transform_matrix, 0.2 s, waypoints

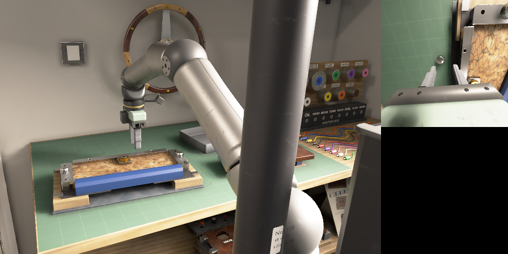R 700 49 925, 1 0 -100, -100 2 -1, 43. Base. Camera -284 346 1333, 84 -43 -32, -45 -89 2
matrix: -0.022 -1.000 0.007 0.700 -1.000 0.022 -0.002 0.049 0.002 -0.007 -1.000 0.925; gripper: 0.043
base: 0.000 0.000 0.000

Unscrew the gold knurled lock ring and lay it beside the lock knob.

matrix: -0.537 -0.844 0.001 0.639 -0.844 0.537 -0.002 0.097 0.001 -0.002 -1.000 0.953
